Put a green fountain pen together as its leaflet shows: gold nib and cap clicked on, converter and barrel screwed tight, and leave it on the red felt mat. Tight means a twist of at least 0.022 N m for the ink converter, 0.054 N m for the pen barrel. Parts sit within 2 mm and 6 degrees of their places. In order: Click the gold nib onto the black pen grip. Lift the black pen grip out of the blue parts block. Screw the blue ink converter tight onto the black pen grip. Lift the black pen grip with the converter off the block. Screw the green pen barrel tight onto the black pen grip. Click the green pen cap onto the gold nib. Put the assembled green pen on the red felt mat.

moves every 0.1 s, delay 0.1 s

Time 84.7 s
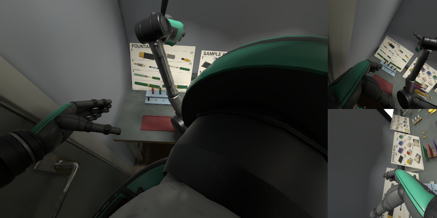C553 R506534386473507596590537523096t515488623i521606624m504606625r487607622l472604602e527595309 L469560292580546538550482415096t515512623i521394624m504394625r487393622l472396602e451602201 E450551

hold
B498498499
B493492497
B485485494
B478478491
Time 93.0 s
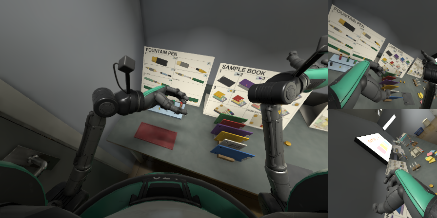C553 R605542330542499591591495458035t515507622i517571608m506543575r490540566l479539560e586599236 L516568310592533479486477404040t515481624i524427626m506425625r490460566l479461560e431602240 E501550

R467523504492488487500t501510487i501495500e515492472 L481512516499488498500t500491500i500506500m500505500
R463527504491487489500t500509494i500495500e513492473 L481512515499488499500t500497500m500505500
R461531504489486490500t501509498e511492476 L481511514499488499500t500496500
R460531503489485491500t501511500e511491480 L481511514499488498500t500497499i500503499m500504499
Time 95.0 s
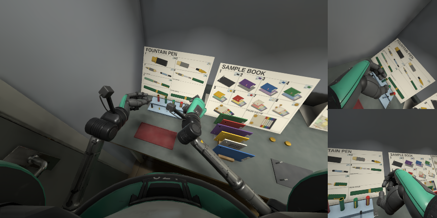C553 R528607341486575565568460561004t518533607i518561608m507543575r490540566l479539560e576602237 L482587333577533554562478425020t515470624i524436626m506435625r490460566l479461560e434600214 E501550

R469507511487489490500 L490505503501488501500e504500495
R471504510487488489500 L491507502502488501500e504500495
R472501510488488489500e489496535 L491510501501488503500e503499495
R472500510488488489500e495490543 L490515501500489504500e501499496
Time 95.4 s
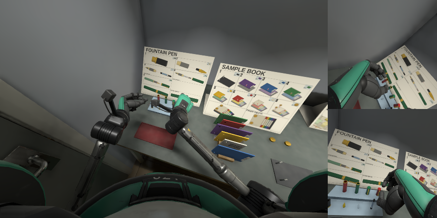C553 R517611345489586550554463576004t518533607i518561608m507543575r490540566l479539560e570602246 L477589335568533566573480435020t515470624i524436626m506435625r490460566l479461560e435600212 E501550

R472499510488489488500e496485546 L491521500500490505500e497498497
R472500510488489488500e488487540 L494528498499490506500e493498498
R473501510488488489500e482489531 L495530496499490507500e497499498
R476505510488488489500e480490524 L496531496498491507500e498499500
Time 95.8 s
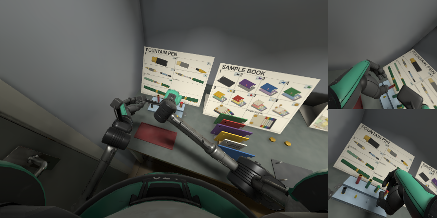C553 R504611348499595532533470590004t518533607i518561608m507543575r490540566l479539560e564596265 L473599335553539575584486448020t515470624i524436626m506435625r490460566l479461560e433599210 E501550

R480513511491492492500e482492517 L496531496498491507500e503500499
R484521513496496496500 L497531496499491507500e504501501
R490529514 L497532496499491507500e502502504
R494531514 L497531496498491507500e504502505
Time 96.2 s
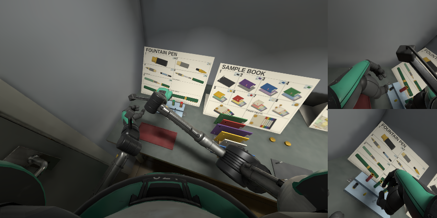C553 R497618353506597522521477595004t518533607i518561608m507543575r490540566l479539560e558594271 L471612333539545580591493459020t515470624i524436626m506435625r490460566l479461560e434599211 E501550

R498527511500500501500 L497526497498492506500e508502503
R499521508 L498520498499494504500e504502505
R499513505 L499513498500496502500e497502507
R499506503 L499506499500498501500e493501508
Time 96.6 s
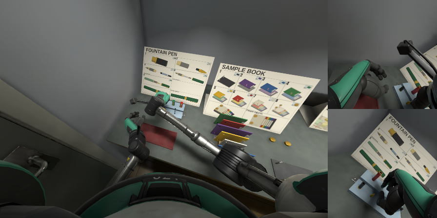C553 R495628357505598522521478595004t518533607i518561608m507543575r490540566l479539560e556594271 L469622332527549583595500469020t515470624i524436626m506435625r490460566l479461560e435600213 E501550

L500502500e495501505
Le497500503
R501500500
L500500499
